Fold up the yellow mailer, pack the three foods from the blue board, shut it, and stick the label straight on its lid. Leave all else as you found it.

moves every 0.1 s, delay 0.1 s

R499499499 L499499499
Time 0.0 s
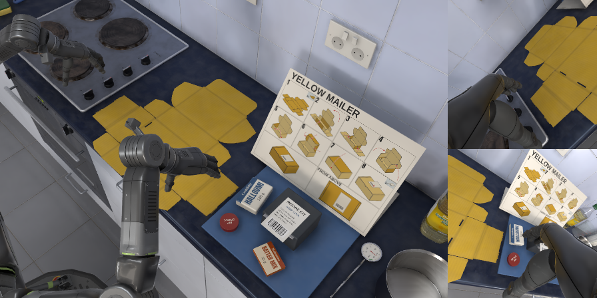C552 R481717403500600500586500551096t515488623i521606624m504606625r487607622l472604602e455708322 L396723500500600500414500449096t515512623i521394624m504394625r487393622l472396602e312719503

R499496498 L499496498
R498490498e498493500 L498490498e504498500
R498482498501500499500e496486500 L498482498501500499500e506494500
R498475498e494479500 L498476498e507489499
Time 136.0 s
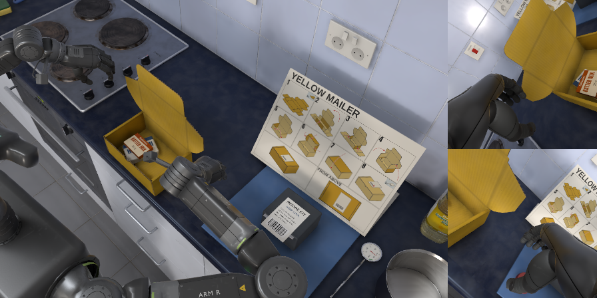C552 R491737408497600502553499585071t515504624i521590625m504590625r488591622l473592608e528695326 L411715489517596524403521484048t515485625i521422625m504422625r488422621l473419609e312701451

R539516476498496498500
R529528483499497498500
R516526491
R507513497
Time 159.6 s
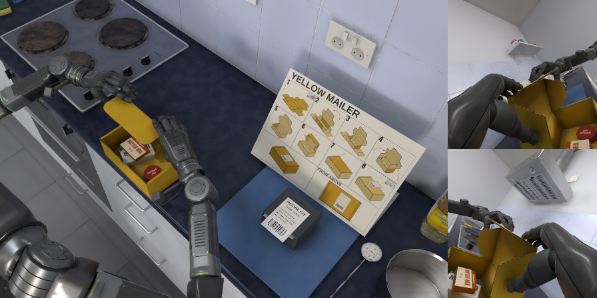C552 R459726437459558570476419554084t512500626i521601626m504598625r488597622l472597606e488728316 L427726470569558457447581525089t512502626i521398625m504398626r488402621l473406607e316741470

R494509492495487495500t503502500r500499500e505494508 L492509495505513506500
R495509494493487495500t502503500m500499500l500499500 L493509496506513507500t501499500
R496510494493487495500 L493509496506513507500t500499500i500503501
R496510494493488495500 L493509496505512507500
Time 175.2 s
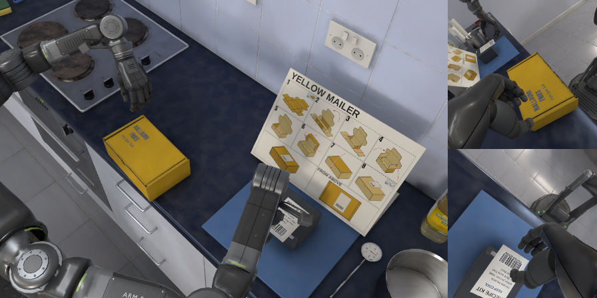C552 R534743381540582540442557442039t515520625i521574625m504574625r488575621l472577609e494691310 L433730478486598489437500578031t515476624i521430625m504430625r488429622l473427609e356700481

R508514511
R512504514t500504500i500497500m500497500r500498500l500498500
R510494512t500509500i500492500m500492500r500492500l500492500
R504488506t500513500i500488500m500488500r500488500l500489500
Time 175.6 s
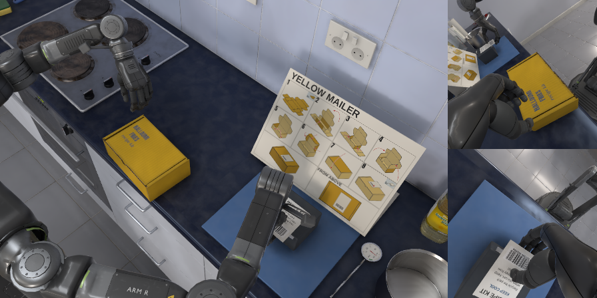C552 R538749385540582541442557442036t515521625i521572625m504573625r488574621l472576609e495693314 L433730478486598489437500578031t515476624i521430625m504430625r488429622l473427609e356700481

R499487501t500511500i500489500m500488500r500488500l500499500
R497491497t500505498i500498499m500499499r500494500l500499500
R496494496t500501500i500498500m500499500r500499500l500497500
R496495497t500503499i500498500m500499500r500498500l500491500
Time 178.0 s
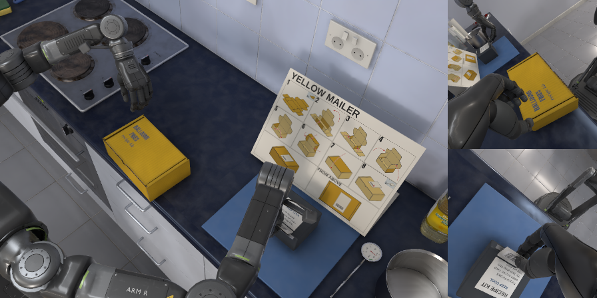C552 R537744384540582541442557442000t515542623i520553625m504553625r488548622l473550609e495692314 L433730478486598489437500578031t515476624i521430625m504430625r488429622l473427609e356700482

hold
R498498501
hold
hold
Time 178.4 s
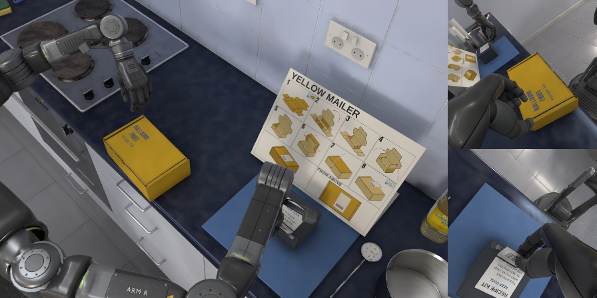C552 R537744384540582541442557442000t515542623i520553625m504553625r488548622l473550609e495692314 L433730478486598489437500578031t515476624i521430625m504430625r488429622l473427609e356700482

R503484505e502492507
R507470509
R513460515
R515461517
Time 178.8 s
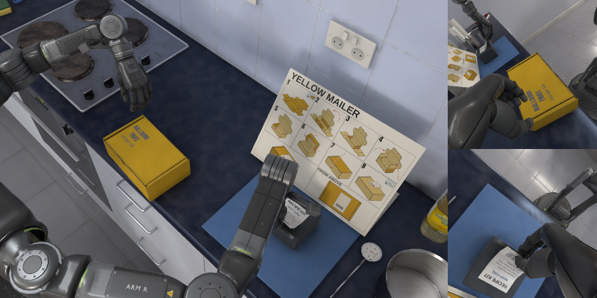C552 R539737386540582541442557442000t515542623i520553625m504553625r488548622l473550609e496690317 L433730478486598489437500578031t515476624i521430625m504430625r488429622l473427609e356700482

R514461516
R506463513500500499500
R483474516502501498500
R458487522503501496500e499495497
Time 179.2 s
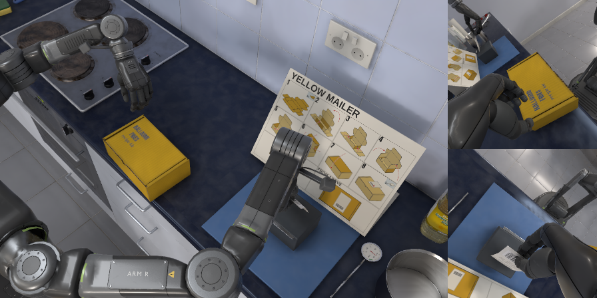C552 R543723392540582541442557442000t515542623i520553625m504553625r488548622l473550609e497685327 L433730479486598489437500578031t515476624i521430625m504430625r488429622l473427609e356700482

R442495528504501495500t501513495m500495497
R437496529504501496500
R437497530505501496500
R439498530504501497500
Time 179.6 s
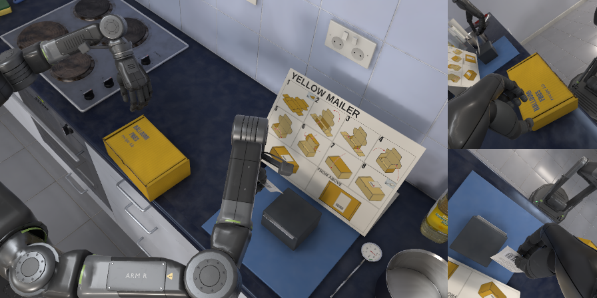C552 R523721403545577544445563446000t515542623i520553625m504552625r488548622l473550609e497684326 L433730478487598489437500578031t515476624i521430625m504430625r488429622l473427609e356701482

R440498529504501496500e500494519
R439498529504501497500
R438499530505501496500
R437500530505501497500
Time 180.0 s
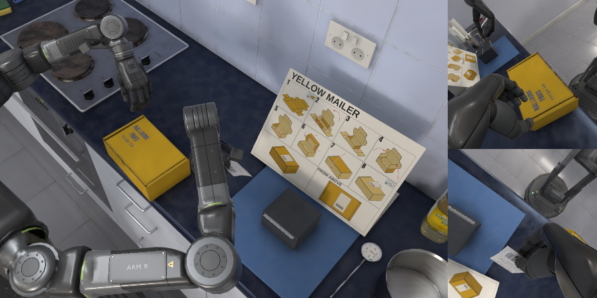C552 R501720414550572547448569450000t515542623i520553625m504552625r488548622l473550609e497682332 L433730479486598489437500578031t515476624i521430625m504430625r488429622l473427609e356701482

R438502530504501496500
R439504529504501496500e493493544
R441505528504501496500e489491547
R441505528504501497500e486491548
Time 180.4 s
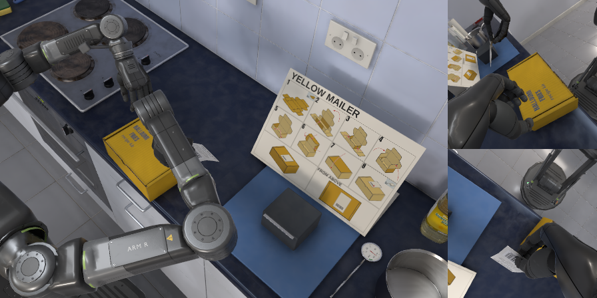C552 R478721426555566550451575455000t515542623i520553625m504552625r488548622l473550609e495680347 L433730479486598489437500578031t515476624i521430625m504430625r488429622l473427609e356701482

R439506529504501497500e481492553
R438505530504501496500
R439505529504501496500
R444505526504501496500
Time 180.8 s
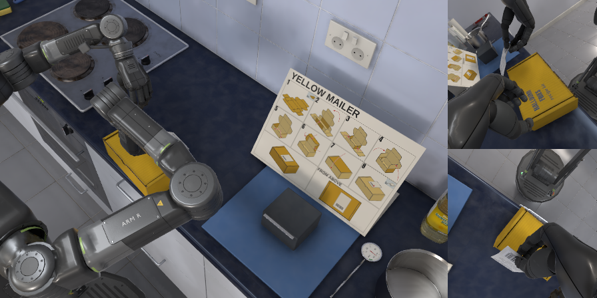C552 R455723438560561552455579459000t515542623i520553625m504552625r488548622l473550609e488677368 L433730479486598489437500578031t515476624i521430625m504430625r488429622l473427609e356700482

R463503516t500513495
R484501506
hold
hold
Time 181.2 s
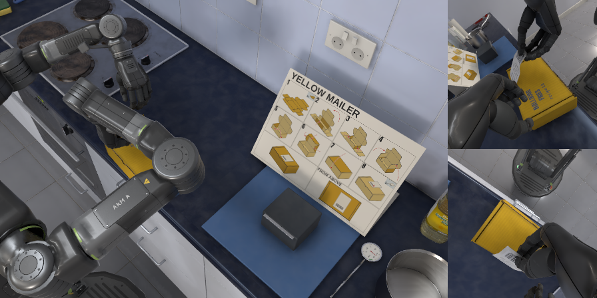C552 R443725444562558553457582462000t515542623i520553625m504552625r488548622l473550609e479676382 L432730479487598489437500578031t515476624i521430625m504430625r488429622l473427609e356700482

hold
hold
hold
R500499499
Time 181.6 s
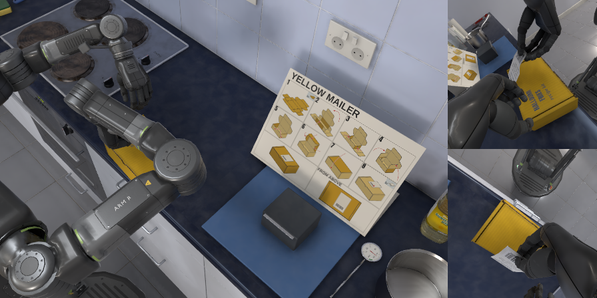C552 R443725444562558553457582462000t515542623i520553625m504552625r488548622l473550609e479676382 L433730479487598489437500578031t515476624i521430625m504430625r488429622l473427609e356700482

R501499498
hold
hold
hold
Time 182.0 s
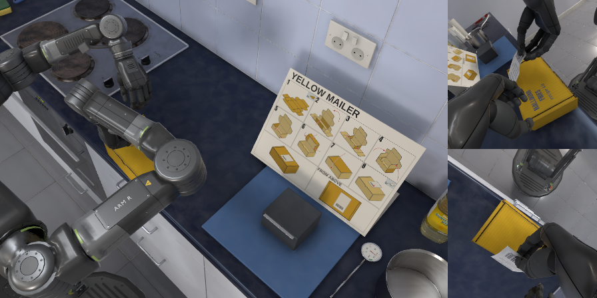C552 R443725444562558553457582462000t515542623i520553625m504552625r488548622l473550609e480676381 L433730479487598489437500578031t515476624i521430625m504430625r488429622l473427609e356700482

R501514499497500497500 L514501484t500501500i500498500m500498500r500498500l500499500
R501527498494500495500 L529503469502500499500
R500530497495500495500 L540505458r500499500e529500488
R498522495 L541506459503500498500
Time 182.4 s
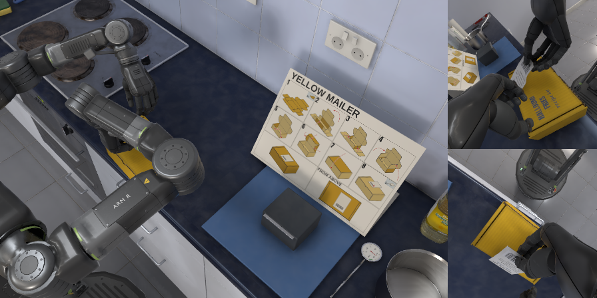C552 R444731444564558551460581458000t515542623i520553625m504552625r488548622l473550609e479678383 L439731472487599490437500578034t514477624i521429625m504428625r488428622l473427609e360701480

R495518493 L539508459502500498500
R492520492 L534514460502500497500
R491521492 L519528467502500498500
R491520493 L504539476502500498500
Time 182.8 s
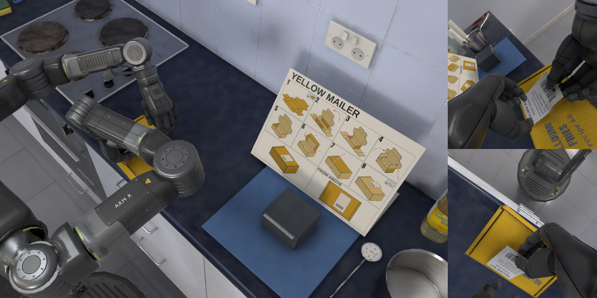C552 R442739441565557550461582458000t515542623i520553625m504552625r488548622l473550609e478682385 L454735457489599493437499578034t514477624i521428625m504428625r488428622l473427609e371702475

R494513496 L496538488e492520501
Rt499509496i500493497m500497498 L496526496
Rt500503499i500498499m500499499 L499511499500500499500
Rt500499500i500501500m500501500
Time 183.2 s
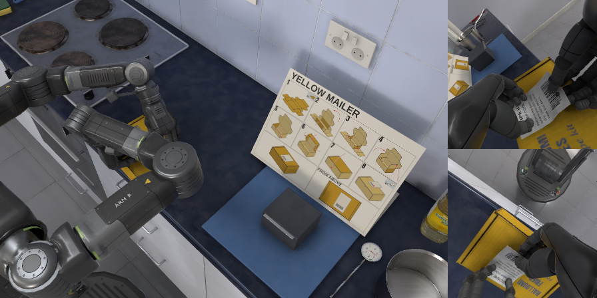C552 R440744440565557550461582458000t515542623i520553625m504553625r488548622l473550609e478685386 L454747452491599494437499578033t514477624i521429625m504429624r488428622l473427609e370709474

Rt500499500i500501500m500501500r500502500l500502500
Rt500498500i500502500m500502500r500503500l500503500 Lt501500500m500498502
Rt500498500i500503500m500502500r500504500l500504500
Rt500494500i500507500m500506500r500507500l500506500 Lm500497503
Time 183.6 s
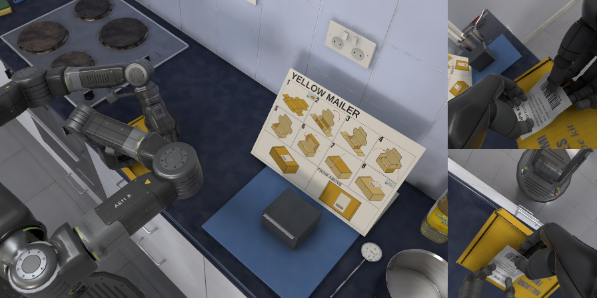C552 R440744440565557550461582458000t515540624i520555625m504555625r488550622l473552609e478685386 L454747452492599494437499578034t515478624i521429625m504430624r488428622l473427609e370709474

Rt500493501i500508500m500507500r500507499l500510500
Rt500494501i500508500r500508500
Rt500496501i501506500r500507500l500507500 Lm500496503
R498498498t500497500i501505500m500502500r500506501l500505500
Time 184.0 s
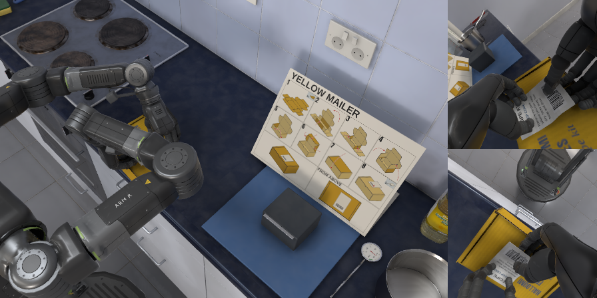C552 R441744441565557550461582458014t515533624i520563625m504562625r488559621l473562609e478685386 L454747452492600494438500578034t515478624i521428625m504431624r488428622l473427609e370709474

R497497497500501500500t500492500i501507500m501508500r500509500l500509501 Lt500500501m500495504
R496495495500501501500t500492500i500505500m501511500r500509500l500508500 Lm499494504
R494493494501501501500i500503500m501510499
R492493492501501501500m500508499r500503500 Lm499493503
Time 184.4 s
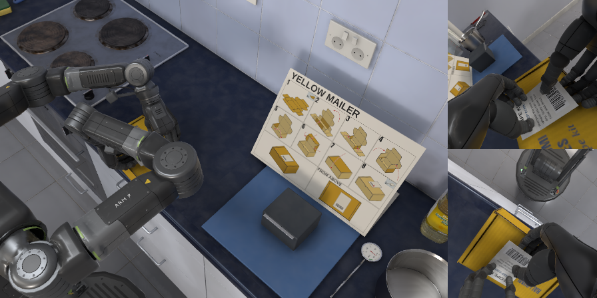C552 R440743440565557550460582459028t515526624i521570625m504568626r488569621l473571609e478685386 L454747452492599494438500578033t516478625i521428625m505431625r488428622l473427609e369709474

R491493491501501501500i500499500m500506499
R490493491501501502500 L498506501m499493503
R491493492501501502500m500502500 Lm498492503
R491494492501502502500m500498501e499495500 Lt500500499
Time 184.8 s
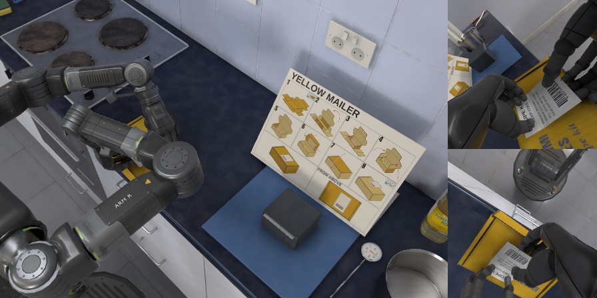C552 R438741438565557550458582461033t515524624i521570626m504575625r488571622l473572609e478684386 L454747452492599494438500578034t515478625i521428625m505430625r488428622l473427609e369709474

R489494490501502502500m500496501e498494501 Lm498491503
R486494488502502502500m500495500 Lt499500499
R486493488502502501500 Lm499492504
R488496489502502501500 Lm499492504
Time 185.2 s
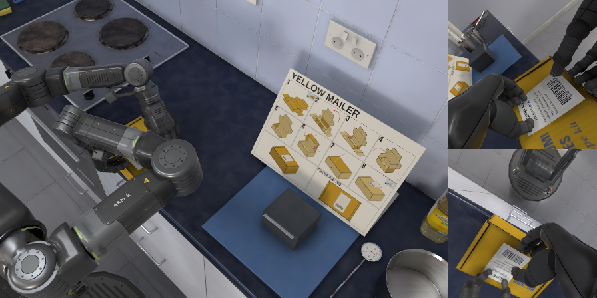C552 R434739434565557550456582464031t515524624i521570625m504571625r488571622l473572609e477682386 L454747452492600494437500578035t515478624i521428625m503428625r488428622l473427609e369709474

R492497492501502501500
hold
Lm500492503
hold
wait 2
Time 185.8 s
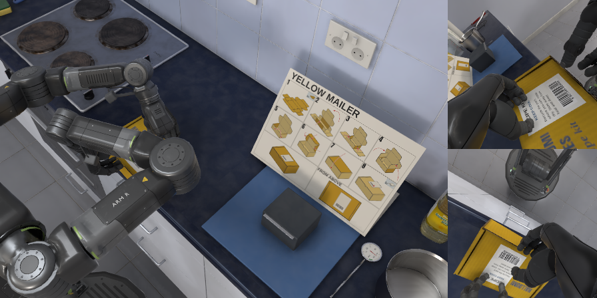C552 R431738432566557549454582466030t515524624i521570625m504570625r488571622l473572609e477682387 L454747452493600494437500578034t515478624i521428625m504429625r488428622l473427609e369709474

hold
hold
R501500499
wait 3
R506493487499507504500 L500506501502499501500m500491503
R512487474498514509500 L501506502503498500500
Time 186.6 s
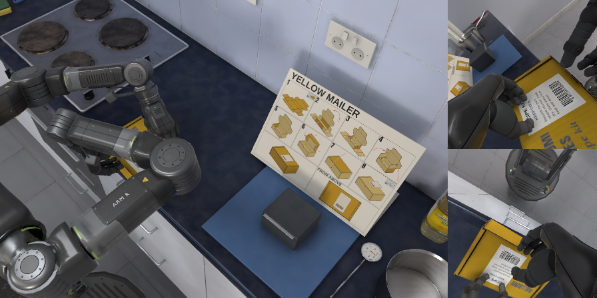C552 R432738432566557549454582466030t515524624i521570625m504570625r488571622l473572609e477682387 L454747452493600494437500578034t515478624i521428625m504429625r488428622l473427609e369709474

R518482464498518512500 L502505502503497499500
R520483464498519512500 L502505501503497499500m499492503
R523484467498519511500 L494505495503497500500
R526485470497519511500 L484506487502497500500m498493503
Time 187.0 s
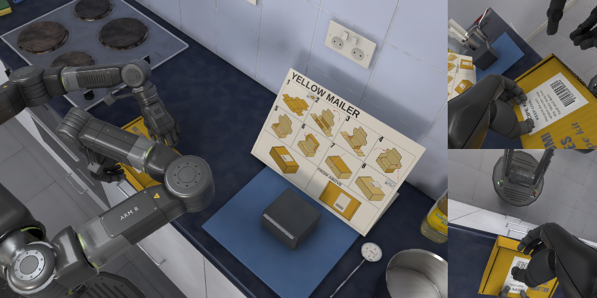C552 R438733418566568532436573477030t515524624i521570625m504570625r488571622l473572609e485682375 L454747453496600497435500576035t515478624i521428625m505428625r488428622l473427609e368709475

R530485473497518511500 L477506481501498501500
R532485475497519511500 L473506478500498501500
R534486477497519511500e515501449 L473506478501498502500
R535486478497519511500 L473506479501498502500m501496502
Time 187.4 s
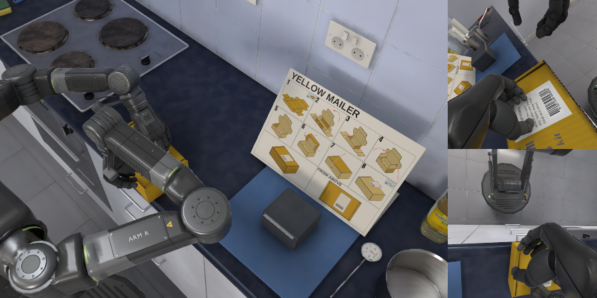C552 R449728408560579514421561493030t515524624i521570625m504570625r488571622l473572609e493683357 L448747446498600498432500573036t515478624i521428625m502425626r488428622l473427609e360711478

R536486478498518511500 L473506479500498502500m501497501e481501507
R534487480498517510500 L474506480500498502500m502499501
R523492487498512506500 L481506486
R509496494 Lm502500501
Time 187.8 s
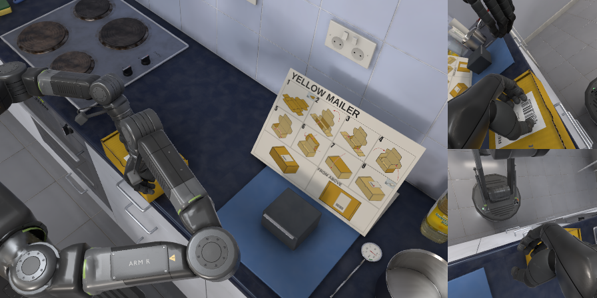C552 R462723399549587498414549510030t515524624i521570625m504570625r488571622l473572609e497684338 L439747439499600499430500571036t515478624i521428625m503425626r488428622l473427609e352711481

R500499500500501500500 Lm502500501
R498499501500500500500 Lm502500501
Lm501501501
R506496495499504502500 L496492500500499502500t500506500i500494500m501494501r500494500l500493500
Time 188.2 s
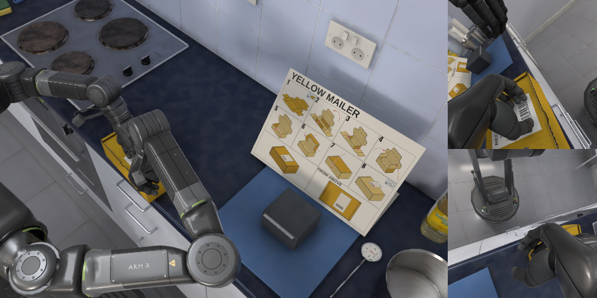C552 R464723398548588497413548512030t515524624i521570625m504570625r488571622l473572609e497685335 L438747438498600499430500571036t515478624i521428625m504426626r488428622l473427609e351712481

R519492488499510506500 L495471501499496500500
R523491485499512507500 L492454508498494497500
R515494490499508505500 L484451519498493496500m499500499r500498500
L475463531498493496500
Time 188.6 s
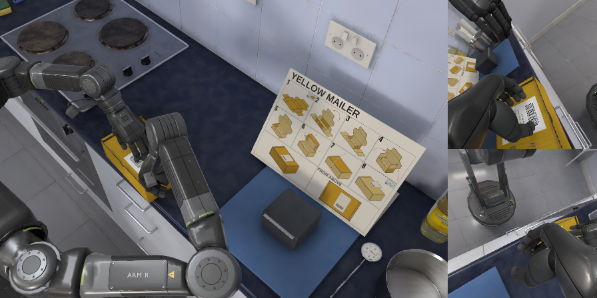C552 R470721394541591491412542522030t515524624i521570625m504570625r488571622l473572609e497686329 L436736440500600497426502567047t515483624i521423625m505420627r488422622l473420609e350708482

R498499501 L468476542498492496500m499502499
L464485547497492496500e450497505
L463489548497493496500e450498502
L464489546498493496500e453498499
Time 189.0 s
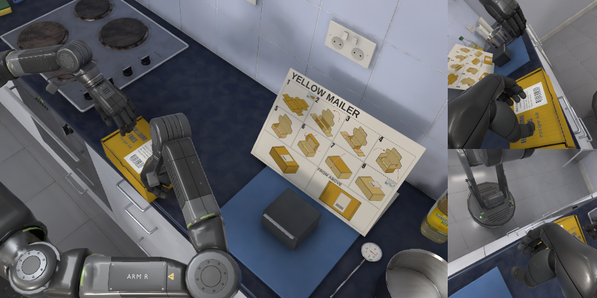C552 R470721394541591490412542522030t515524624i521570625m504570625r488571622l473572609e497686328 L425727456506600494420509559047t515484624i521422625m504422626r488422622l473420609e334705485

L464490545498493496500e455500496
L464489546498493496500e459497495
L464490547498493496500
L471491537499494497500
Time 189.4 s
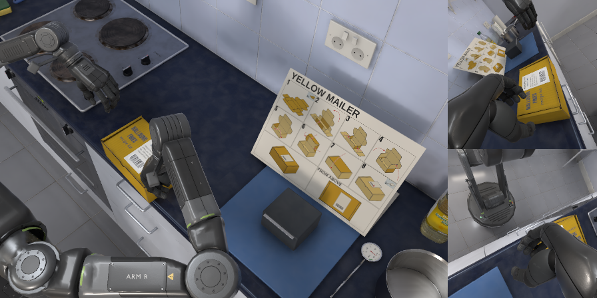C552 R470721394541591490412542522030t515524624i521570625m504570625r488571622l473572609e497686328 L412724474513599492415515551047t515484624i521422625m504422626r488422622l473420609e316704484

L484494521
L495498505
hold
hold
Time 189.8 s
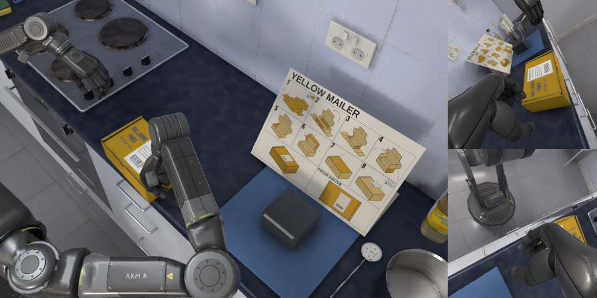C552 R470721394541591490412542522030t515524624i521570625m504570625r488571622l473572609e497686328 L406722481515598492414517547047t515484624i521422625m504422626r488422622l473420609e309704483

L500499499
hold
L500499500
R498499499
hold
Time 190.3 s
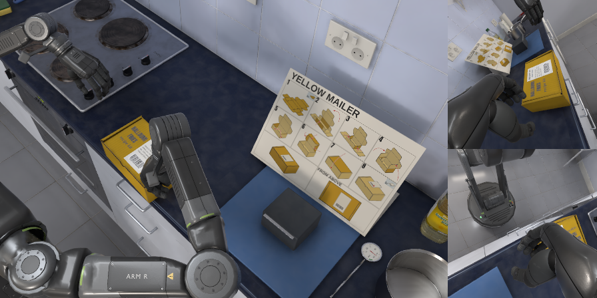C552 R470721394541591490412542522030t515524624i521570625m504570625r488571622l473572609e497686328 L406722481515599492414517547047t515484624i521422625m504422626r488422622l473420609e309704483

L500499499
hold
hold
hold
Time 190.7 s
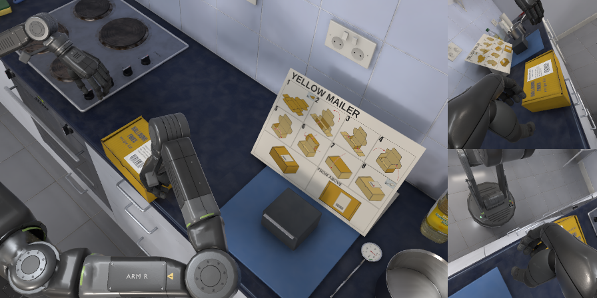C552 R470721394541591490412542522030t515524624i521570625m504570625r488571622l473572609e497686328 L406722482515599492414517547047t515484624i521422625m504422626r488422622l473420609e309704483

hold
R500499499
hold
